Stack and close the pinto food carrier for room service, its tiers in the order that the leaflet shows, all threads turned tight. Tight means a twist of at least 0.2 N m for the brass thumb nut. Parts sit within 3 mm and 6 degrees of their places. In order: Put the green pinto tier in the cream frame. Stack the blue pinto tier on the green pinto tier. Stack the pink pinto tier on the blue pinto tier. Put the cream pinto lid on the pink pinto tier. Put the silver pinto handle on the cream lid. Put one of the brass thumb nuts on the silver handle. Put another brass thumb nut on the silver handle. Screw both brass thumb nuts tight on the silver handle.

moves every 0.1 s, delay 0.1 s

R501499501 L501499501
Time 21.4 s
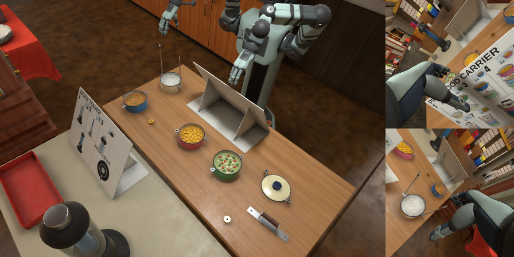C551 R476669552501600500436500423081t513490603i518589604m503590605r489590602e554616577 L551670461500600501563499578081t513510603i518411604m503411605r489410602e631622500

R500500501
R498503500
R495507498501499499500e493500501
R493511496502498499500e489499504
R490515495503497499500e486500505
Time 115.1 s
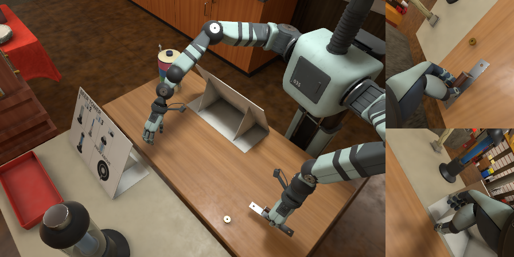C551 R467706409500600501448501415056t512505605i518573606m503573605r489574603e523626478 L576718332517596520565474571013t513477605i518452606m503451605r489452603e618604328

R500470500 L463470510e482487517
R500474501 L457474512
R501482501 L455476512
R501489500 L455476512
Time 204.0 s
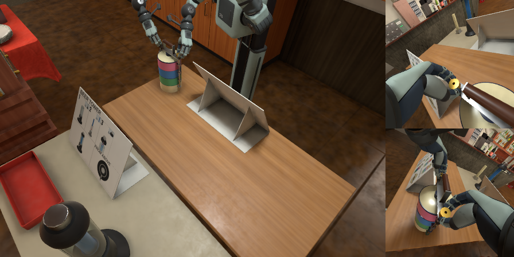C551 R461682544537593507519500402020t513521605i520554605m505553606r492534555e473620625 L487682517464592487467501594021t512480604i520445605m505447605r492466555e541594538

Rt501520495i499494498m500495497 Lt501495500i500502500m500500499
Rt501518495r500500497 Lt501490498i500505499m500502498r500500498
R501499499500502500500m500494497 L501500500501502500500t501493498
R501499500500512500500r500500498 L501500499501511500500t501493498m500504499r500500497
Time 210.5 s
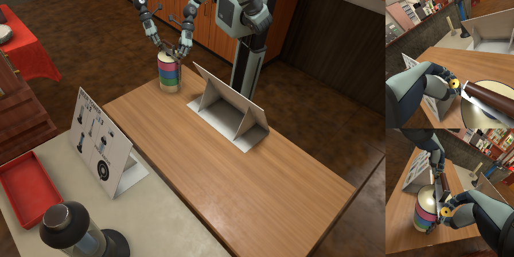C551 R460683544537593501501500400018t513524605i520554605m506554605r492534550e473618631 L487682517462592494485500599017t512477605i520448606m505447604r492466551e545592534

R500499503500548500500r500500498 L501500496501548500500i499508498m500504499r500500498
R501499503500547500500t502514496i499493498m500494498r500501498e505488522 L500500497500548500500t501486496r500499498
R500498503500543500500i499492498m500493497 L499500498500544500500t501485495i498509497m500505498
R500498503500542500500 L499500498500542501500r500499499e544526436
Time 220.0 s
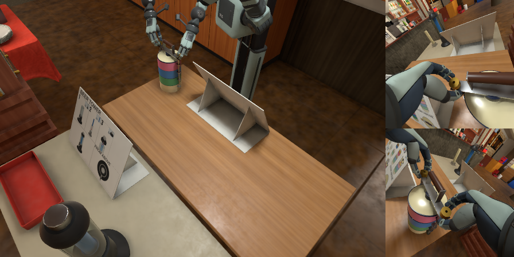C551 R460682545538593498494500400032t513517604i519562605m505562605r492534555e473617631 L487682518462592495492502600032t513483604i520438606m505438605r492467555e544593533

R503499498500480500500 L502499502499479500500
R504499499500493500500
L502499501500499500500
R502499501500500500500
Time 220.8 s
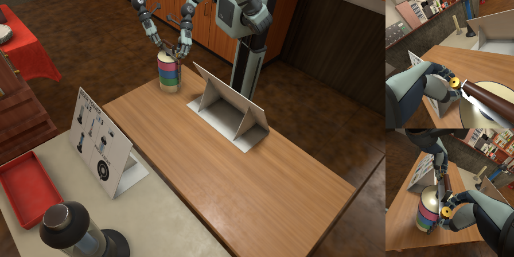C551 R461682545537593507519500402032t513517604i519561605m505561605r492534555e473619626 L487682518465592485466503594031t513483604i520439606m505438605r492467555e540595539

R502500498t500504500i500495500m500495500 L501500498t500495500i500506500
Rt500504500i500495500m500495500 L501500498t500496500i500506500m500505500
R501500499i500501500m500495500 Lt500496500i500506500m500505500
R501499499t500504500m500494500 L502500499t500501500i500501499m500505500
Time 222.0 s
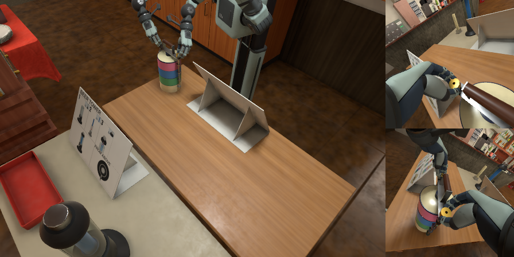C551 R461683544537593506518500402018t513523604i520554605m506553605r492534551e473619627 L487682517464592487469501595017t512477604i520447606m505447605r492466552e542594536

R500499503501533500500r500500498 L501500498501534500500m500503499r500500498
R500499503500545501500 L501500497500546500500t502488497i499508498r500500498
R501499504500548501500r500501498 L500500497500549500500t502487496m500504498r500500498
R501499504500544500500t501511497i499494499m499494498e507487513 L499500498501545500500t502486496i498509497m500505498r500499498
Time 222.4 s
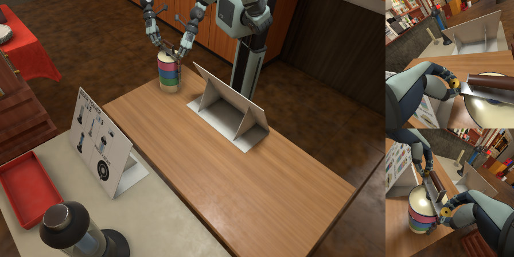C551 R461683545535593487463501407018t513523604i520554605m506554605r492534549e475612638 L487682517463592509524500597017t513476604i521447606m505447605r492466550e556591519

R500499503499542500500t502512496i499493498m499492497 L499500499501543500500i498510497
R501499503499541500500t502513496r500501499 L499500500500543500500
R502499504500541500500t501509498i500496499m500495499 L498500501499542501500r500499499
R502499504500543500500 L498500501500544501500
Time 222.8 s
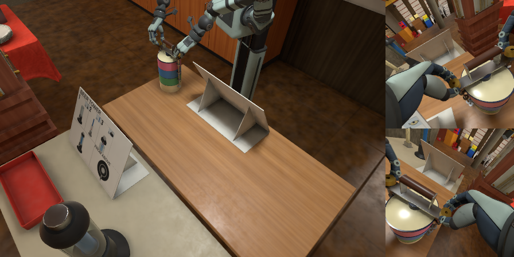C551 R461683545520593468414500448017t513523604i520554605m505553605r492535548e481605634 L487682516476592531578500562016t512476604i521447606m506447605r492465548e574602494

R503499503500546500500t500510498m500495498r500501499 L498499502500549501500
R503499503500545500500t501511497i499495498m500494497 L498499502499547501500
R502499503499537500500t501512496i499494498m500493497 L498499502499538501500
R502499504499524500500t502511497i499495499m500494498 L499499503499525501500
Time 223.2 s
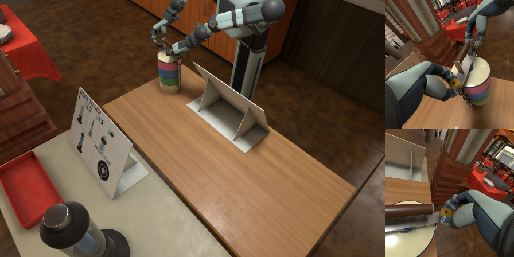C551 R460683545495593463401499512017t513524604i520554605m505554605r492536547e493601612 L486683516500592539600501498016t513476604i521447606m506448605r492465547e575611487

R501499504500511500500t501509498i499496499
Rm499495498 L501499503500503500500
Rt501512497
Rt501513496i499495498m499494497
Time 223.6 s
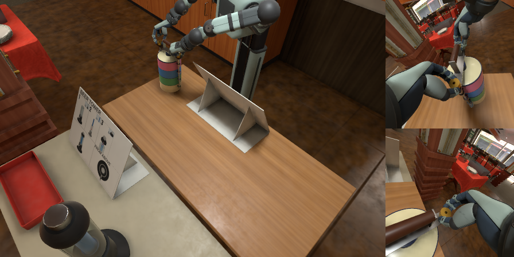C551 R460683545489593464404499527018t513523604i520553605m505553605r492536547e496601609 L486683517506592539598501482016t513476604i521447606m506448605r492465547e574612486

Rt501507498i499497499m500497499 Lt501492498i499506498m500502499
Rt500501500i500499500m501500500 Lt500499500i500501500m500501500
R501499502500501499500t500499500i500501500m501501500 Lt500501500i500499500m500499500
Rt500499500i500501500m500501500
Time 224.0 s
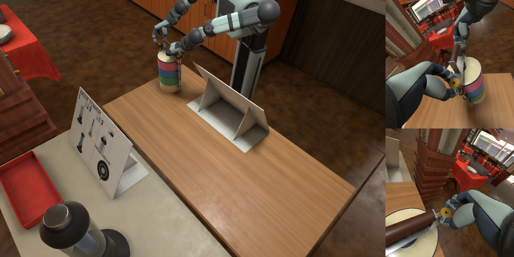C551 R460683545489593464404499527019t514522605i520554605m506554605r492536547e496601608 L486683516506592539598501482018t512477604i521446606m506447605r492465547e574612486

Rt500499500i500501500m500501500 L501499503500501500500t500501500i500499500m500499500
Rt500499500i500501500m500501500 Li500499500m500499500
R501499502499499500500t500496500i500505500m500504500 L501499502500499500500t500505500i500496500m500495500
R501499501499498500500t499495500i500507500m500507500r500499504 L501499501500498500500t500507500i499492499m500492500r500501504
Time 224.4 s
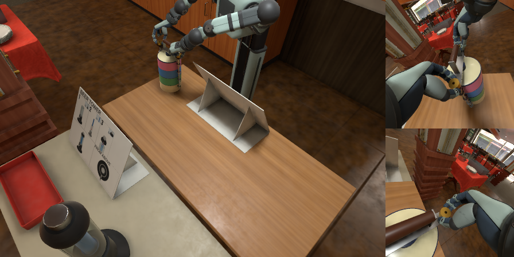C551 R460683545490593464404500528023t513520605i520556605m506555606r492536547e495601609 L486683517506592539598501482021t512478604i521445606m505445605r492465547e574612486

R501499501500492500500t499497500i500505500r500497505 L502499500500492500500t500505500i499494499m500491500r500502505
R500500501500483501500r500498506 L502499500499482500500t500502500m500496500r500502505
R499499501500472501500r500499505 L502499501499471500500t500499500r500500504
R498499502500460500500e468507551 L503500503500459500500m500501500r500500503e505489507
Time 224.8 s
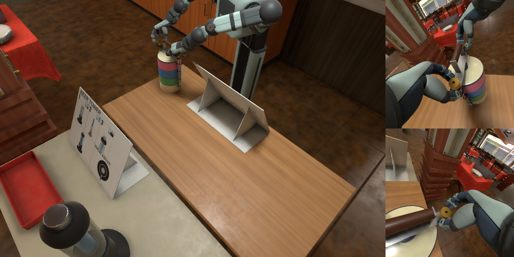C551 R461683545496593463400500509032t513517605i520562605m506562606r492534552e491600617 L487683516498592539600501502034t512484604i520438605m506437605r492467552e578610487

R497499502500453500500r500500502 L503500504500452499500m500501500e493483514
R496499502500454500500 L502499504499454499500e477481520
R496499501499458500500r500500501 L502500503499457500500r500500501e464475531
R498500498499460500500 L503500502499458500500
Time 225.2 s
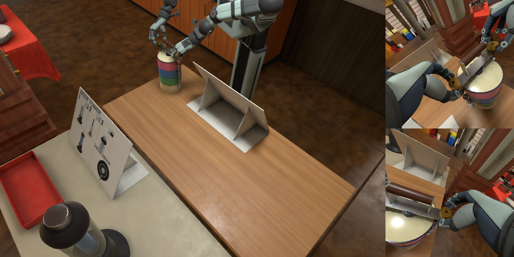C551 R460683546520593469416500446033t513517605i520562605m506562606r492534555e479607638 L487682517475592529577500564032t512483604i520438605m505438605r492467555e570601496

R500500498500458500500 L503499502499457500500
R500499499500458500500 L502499503499457500500
R500499498500454500500 L501499504499452500500
R500500497500452500500 L501500504499450500500
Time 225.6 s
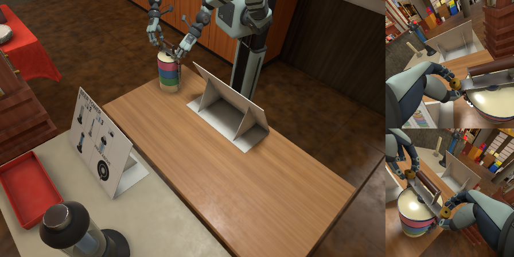C551 R460683545536593487466500406033t513517605i520562605m506562606r492534555e474615636 L487682517462592507522501598032t512483604i520438605m505438605r492467555e550592524

R501500497500460500500 L501500504499459500500e467508549
R502500498500472500500 L501500503500471500500e478509534
R504499499500485500500 L502499502500484501500
hold
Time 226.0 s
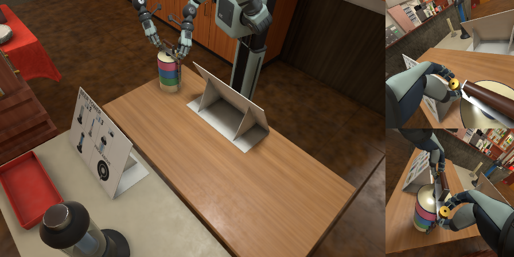C551 R460683545537593507519500402033t513517605i520562605m506562606r492534555e473620626 L487682518464592486468502595032t512483604i520438605m505438605r492467555e540595539

hold
L501500500
Rt500502500i499497500m500497500 Lt500498500i500502500m500501500
R501499501t500505500i499495500m500494500 L501500500501500499500t500495500i500505500m500504500
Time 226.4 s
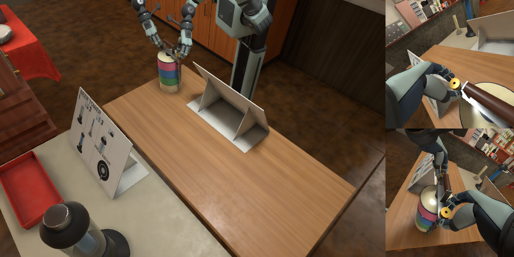C551 R460683545537593507520500402032t513517605i520562605m506562606r492534555e473620626 L487682518464592485466502594032t512483604i520438605m505438605r492467555e540595539

Rt500505500i500495500 L501500500502500499500i500505500m500504500
R503498500t500505500i500495500m500494500 L502499500t500496500i500505500m500504500
R503499499t500504500i500494500m500494500 L502499499t500496500i500505500m500504500
Rt500504500i500494500m500494500 L502499499t500496500i500505500m500504500
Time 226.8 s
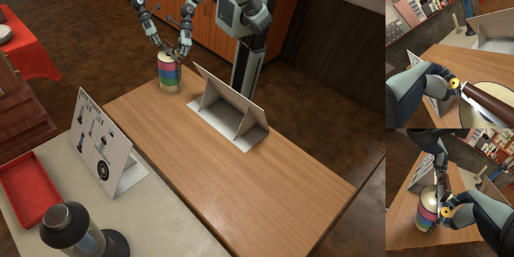C551 R461682545537593507520500402021t513522605i520556606m506555606r492534555e473619626 L487682518465593487466501594022t512478605i520444605m505443605r492467555e540595538

Rt500502500i500499500m500498499 L502500499t500501500i500505500m500504500
Rt501507498i499497499m499496498r500500499 Li500501500m500504501
Rt501513496i499495498m499494497r500500497 L502500500500501500500m500504500
Rt501515495i499493497m499493496 L501500500m500505500
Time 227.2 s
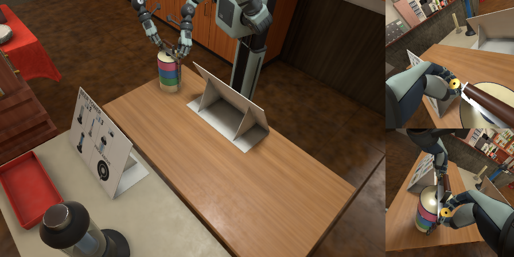C551 R461683545537593508520500402018t513523605i520554606m505554606r492534555e473620626 L487682517465593487466501594020t512480605i520447606m505447606r492467555e540595538

Rt501515496i499492498m500491497 Lt500498500i500502500m500502500
R501499500500501500500i499493498r500500498 Lt501493499i499504499m500502499
R501499500500503500500r500500498 L501499500500502500500t501489498i499505499m500503498r500500498
R501499501500513500500r500500498 L501500500500512500500t501488497i499505498m500504497
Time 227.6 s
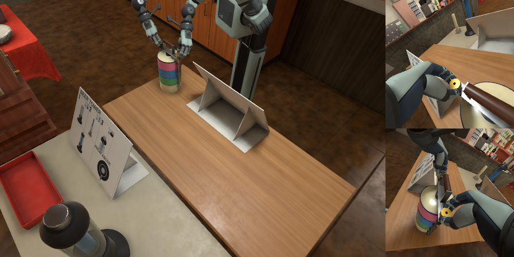C551 R461683545537592507518500402017t513523604i520553605m505553606r492534551e473619626 L487682517465593488468501595017t512478605i520448606m506449605r492467555e541595537

R500499502500525500500 L501500499500525500500m499505498r500500497
R500499503500538501500r500500498 L501500497500540500500i499506498
R501499503500547501500 L500500497501548500500r500500498
R501499504500547500500e506487520 L500500498501547500500r500500498
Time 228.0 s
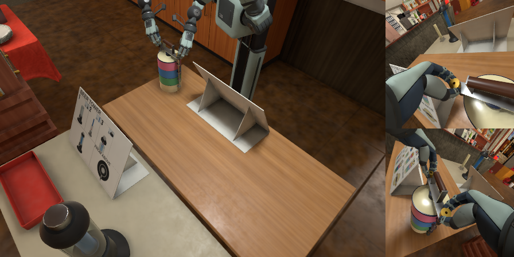C551 R461683545536593490473500404017t513524604i520553605m506553606r492534550e475613638 L487682517463593504514501599016t513477604i520447605m505449605r492467552e553591523

R501499503499543500500r500501498 L500500499500545501500t500489497i499507498r500500498
R501499503499541500500 L499500500500543501500t500487496i499508497r500500498e545527435
R502499503500541500500 L499500500500542500500t500486496i499509497m500505498r500500498
R502499503500542500500 L498500500500543500500t500488497i499508498m501504499r500499498
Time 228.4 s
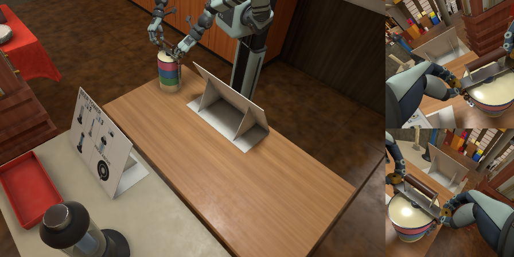C551 R461683545522593470419500441017t513524605i520553605m506553606r492535548e480606636 L487683517473592527572500569015t513477604i520447605m504450604r492467550e572600496

R503499503500544500500r500501499 L498499501500546501500t500486496i499509497m501505498
R503499503499547499500 L498499502500549501500
R503499503499541500500 L499499502500543501500t499488497i499507498m500504499r500499499
R503499503500531500500 L499499502499532501500t499490497m499503499
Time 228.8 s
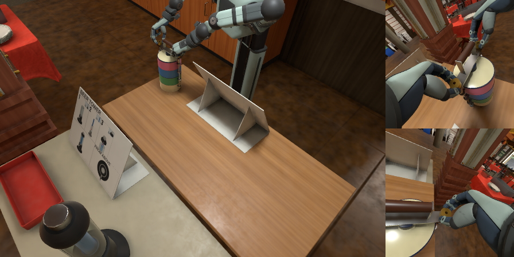C551 R460683546498593462400500504017t512524604i520553605m506553606r492536547e492600615 L486683517497592539600501507016t513477604i520447605m506450605r492466548e577611486

R502499503500518500500 L500499502499518501500t499489497i498508498m499505498
Lt499488496i498509497r499499499
Lt500487496m500506498
hold
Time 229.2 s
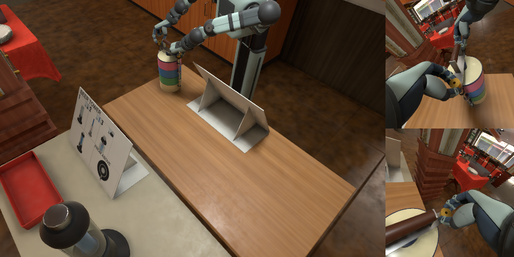C551 R460682546489593464403499526017t513524605i520553605m506553606r492536547e495601609 L486683517504592538599502484016t512476604i520447606m505449605r491464547e575612486

Rt501512497i499495499m499493497 Lt500490497i499508497m500505498
R501499502500501499500t500505499i500498500m500497499 Lt500496499i500503499m500502499
Rt500499500i500501500m501500500 Lt500501500i500499500m500499500
Rm500501500 L501499502500501499500
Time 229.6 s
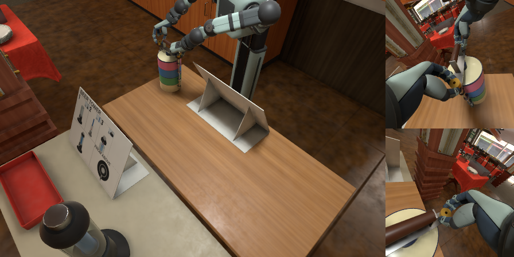C551 R460682546490593464404500527019t513522605i521554606m506554606r492536547e495601609 L486683517504592538599502484017t513477604i521446606m505449605r491464547e575612486

Rt500499500m500501500 Lt500501500m500499500
Ri500501500m500501500 L501499502t500501500i499500500
Rt500497500i500502500m500502500 Lt500503500i500498500m500497500
R501499502500499500500t500494499i500507499m500507499r500499502 L502499502500498500500t500506500i500492500m500491500r500501502
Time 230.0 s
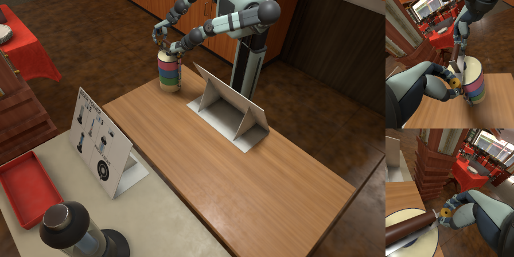C551 R461682546490593464404500527022t513521605i521556606m506556606r492536547e495601609 L486683517505592538599501483021t512479604i520444606m505447605r491464547e574612486

R502499502500496500500t500495500r500499504 L502499502500496500500i500492499m500489500r500501504
R501499501499488501500t500498500i499504500r500500505 L502499501499488500500t500503500i500496499m500492500r501501504
R499499501499478500500r500499505 L502499502499477500500m500498500r501501505
R498499502500466500500r500499504 L502499503500465500500i500501500r500501504
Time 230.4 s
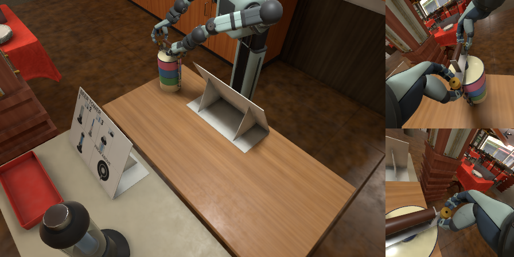C551 R461682546497593463400500508032t513517605i520561605m506562605r492535552e492600616 L487683517498592538600501503033t512483604i520438605m505437605r492465551e577611486

R498499502500456500500r500499503e466512555 L503500504500455500500r500501504e497483513
R497499502500454500500r500500502 L503500504499453499500e482482517
R496500502499457500500m500499500 L502500504499456499500e467479526
R498500499499459500500 L502500503499458500500e457472541
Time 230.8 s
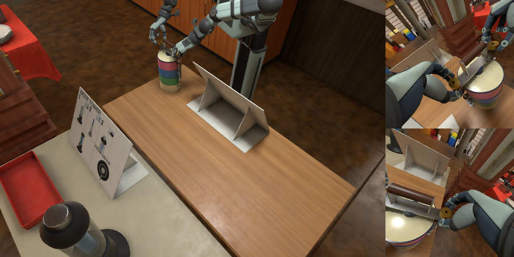C551 R461683546521593469416500445032t513517605i520561605m506562605r492534555e479607638 L487683518475593528576501565033t512484604i520438605m505438605r492466555e571603494

R499499498500459500500 L502500502499458501500
R499499499500460500500 L502499503499458500500
R500499499500456500500 L502499504499455500500
R500500498500451500500 L502499504499450500500
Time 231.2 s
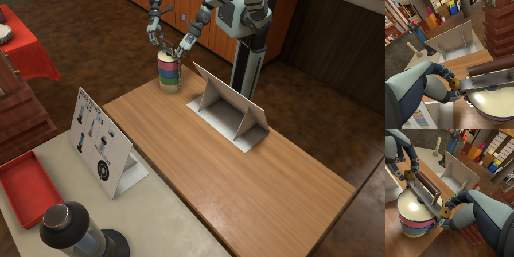C551 R461682546536593488466500406032t513517605i520561605m506561605r492534555e474614639 L487682518463593506521502598033t512484604i520438605m505438605r492466555e551593520

R501500497499456500500 L501500504499454500500e463505557
R502500497499465500500 L501500503500463500500e473507547
R503499499500478500500 L502500502500478500500
R504499500 L503499501500491500500
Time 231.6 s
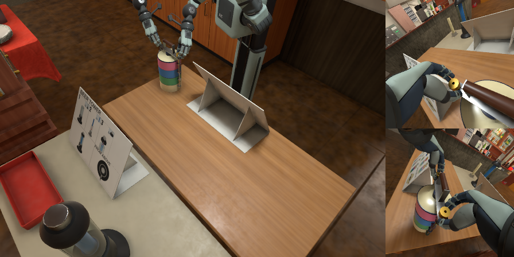C551 R460683546538592506518499402032t513517605i520561605m506561605r492534555e473620627 L487682519465593486468502595033t512484604i520438605m505438605r492466555e540595539

hold
hold
Rt500501500m500499500 L500500501i500499500
R501500500500500501500t500504500i500496500m500496500 L500500500501500501500t500497500i500503500m500504500
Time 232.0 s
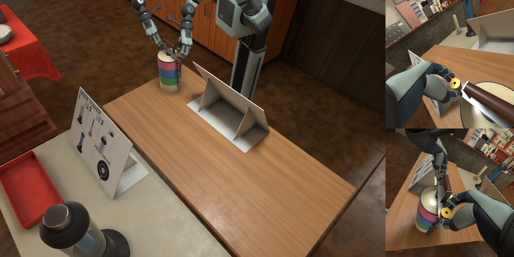C551 R461682546538592507519499402031t513517605i520561605m506561605r492534555e473620627 L488682519465593485466502594033t512484604i520438605m505438605r492466555e540595540

Rt500505500i500495500m500495500 L501500500t500495500i500504500m500505500
R502500499501500501500t500505500i500495500m500495500 Li500504500m500505500
R503499499t500505500i500495500m500495500 L502499499501501500500t500496500i500504500m500505500
R502499499t500504500i500495500m500495500 Lt500496500i500504500m500505500
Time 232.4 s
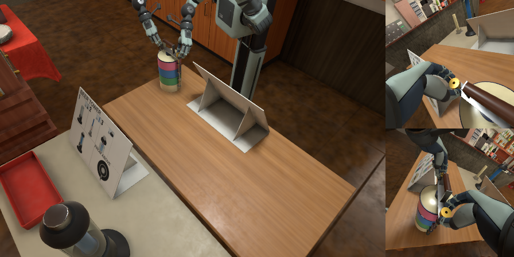C551 R461683545536593508519500402021t513522605i520556606m506555606r492534555e473619626 L487682519464592487467501594023t512479604i520443605m505444605r492466555e540595539

Rt500499500i500494500m500499500 L502500499i500504500m500505500
Rt500504499i500498499m500498499 Lt500501500i500504500m500505500
Rt501511497i499497498m499496498r500500499 Li500504500m501500500
Rt501515496i499496498m499494498r500500497 Lt500496499i499500500m500501499
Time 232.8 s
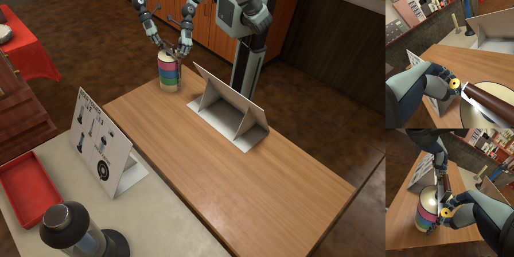C551 R461683545536593508520501402019t513522605i520554605m506554605r492534555e473619626 L488682518464592487467501594019t512479604i520447605m505448606r492466555e541595538

Rt501512497m500496498 Lt501490498i499502499m500503498r500500499
Lt501486497i499504499m500506498r500500497
R501499499500502500500m500495498r500500498 L501499500500502500500t501490498i500504499m500504499
R501499500500511500500r500500498 L502499499500511500500i500505499m500504499
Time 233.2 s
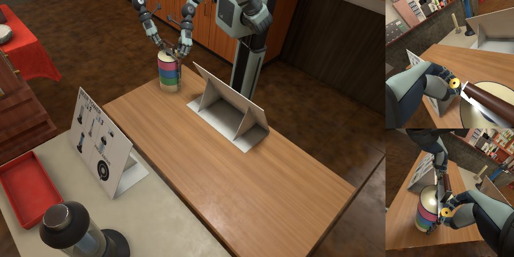C551 R461683545537593507516501401018t513523605i520554605m506554605r492534551e473619626 L488682519464593488470501595017t513476604i520446605m505448605r492466553e541594538

R501499501500523500500t501512497r500500498 L502500497500523500500r500500498
R500499502500537500500t501513496i499495498r500500498 L501500496500538500500t501490497m500505498r500500498
R500499503500546500500r500500498 L500500496501548500500r500500498
R501499503500546501500t501514496i499494498m499494497r500501498e506488522 L500500497501547501500t501489497i499505498r500500498
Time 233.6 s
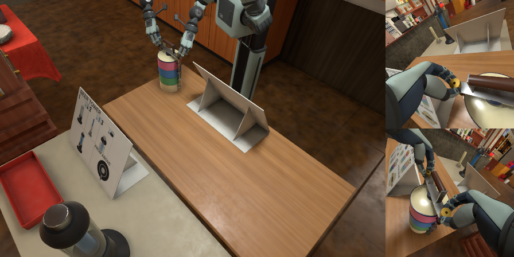C551 R461683545536593488467501405018t512524604i520554605m506555605r492534549e474614638 L488682518463593508521500598016t513476604i520446605m505448605r492466551e553590524

R501498503500543501500i499493498m499492497 L499500498501545501500r500500498
R501498503499542500500 L498500500500544500500t500489497i499506498r500499498
R501498503499540500500r499501499 L499500500500542501500t500488496
R502498503499540500500 L499500501500543501500t500487496r500499499
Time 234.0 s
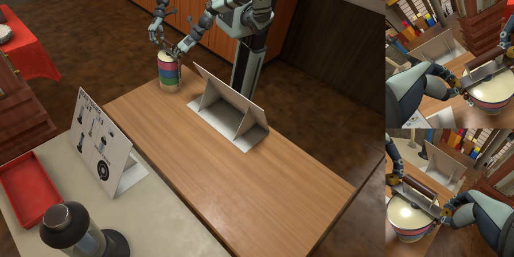C551 R461683546521593470417500444017t512524604i520554605m505554605r492535548e479607638 L487683518475592530576500565016t513476604i520446605m505449605r492466548e572599498

R503499502500545500500 L498500501500547501500i499507498m500505498r500499499
R503499503500548500500 L498499502499550501500
R503499502499541500500 L499499502499543501500r500499499
R503499503499531500500 L499499502499532501500
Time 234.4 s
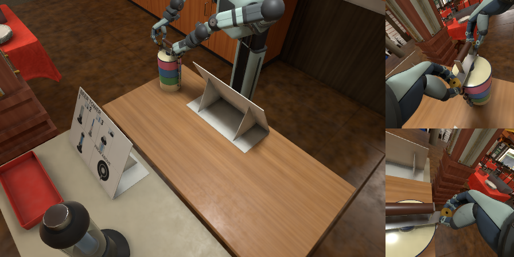C551 R461683546497593463400499506017t512524604i520554605m505554605r491536547e491601617 L487683518498592539600501502016t513475604i521446605m506448605r492464547e577611487

R502499503499518499500 L500499503499519501500
R502499502500506499500
hold
hold
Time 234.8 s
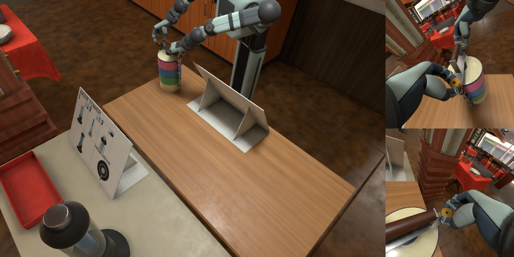C551 R461683546492593464402500522017t512524604i520554605m505554605r491536547e494601611 L486683518504592538599502485016t513475604i521446605m506448605r492464547e575612486

R501499502
L501499502
R501499503
R501498504
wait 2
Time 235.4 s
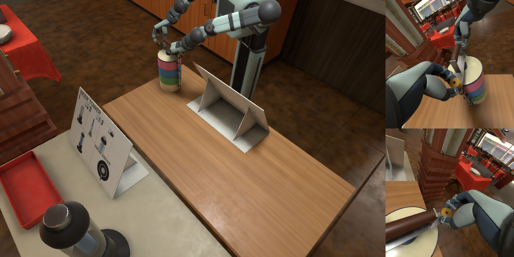C551 R461683547492593464402500522017t512524604i520554605m505554605r491536547e494601612 L486683518504592539599502485016t513475604i521446605m506448605r492464547e575612486

R501498502500501500500t502512497i499495499m500494498 L501499502500500499500t500490497m499505498
Rt501505499i500498500m500498499 Lt500496499i499503499m500502499
Rt500499500i500500499m500501500 Lt500501500i500499500m501500500
R501499502500501500500i500500499 L502499502500500500500m501499500
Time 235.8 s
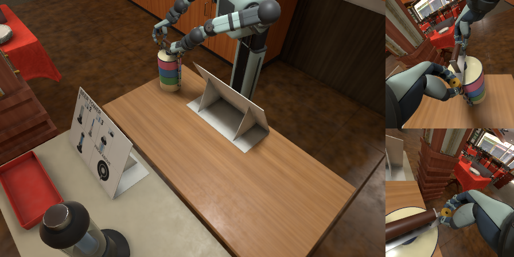C551 R461683547492593464403500523019t512523604i520554605m505555605r491536547e494601611 L486683518504592539599502485017t513476604i520445605m505447605r492464547e575612486

Ri500501500 Lt500501500
R501499502500499500500t500499500m500501500 Lt500501500i500499500m500499500
R502499503499498500500t500498500i500502500m500502500 L501499503499498500500t500503500i500498500m500498500
R502499504499496500500t500495500i500505500m500506500r500499502 L501499503499495500500t500506500i500495499m500493499r500501502
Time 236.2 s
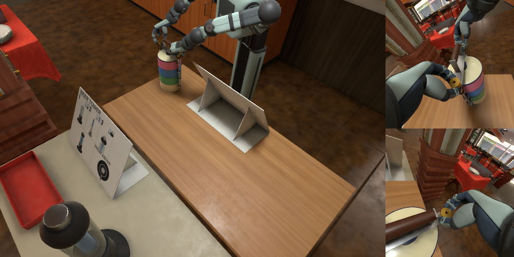C551 R461682547492593464402500522022t512522604i520556605m505556605r491536547e494601612 L487683518504592539599502485020t513477604i521443606m506445605r492464547e575612486

R501499503500487501500i500506500r500499504 L501499503500487500500i499495500m499492500r500501504
R500499502500477501500r501498505e481502528 L501499502500476500500i499497500m499492500r500502505
R498499502500465500500i500502500r501499505 L502499503500464499500m500498500r500501505
R497499502500456499500r500499504 L503500504500454499500r500501504e494483513
